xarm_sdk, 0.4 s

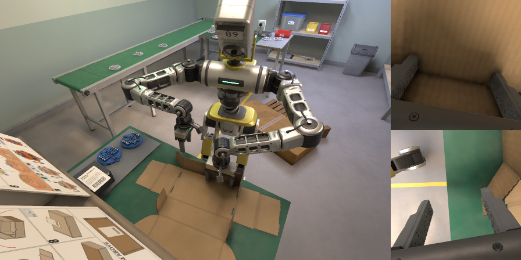R 326 -147 77, 1 -1 -100, 100 -3 1, 64. L 430 47 15, 1 0 -100, -3 -100 0, 95. Base. Camera 906 131 730, -70 -27 -66, -34 94 -3
right.set_servo_cartesian([325.5, -147.2, 77.3, 179.6, 0.5, 88.5])
right.set_gripper_position(494)
left.set_servo_cartesian([430.2, 46.9, 14.9, 180.0, -0.8, -1.6])
left.set_gripper_position(732)
base.move(0.0, 0.0, 0.0)

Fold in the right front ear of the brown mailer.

right.set_servo_cartesian([337.1, -162.8, 44.3, 179.7, 0.5, 88.5])
left.set_servo_cartesian([430.2, 47.9, 5.0, 179.9, -0.8, -1.6])
base.move(0.1, 0.0, 0.0)
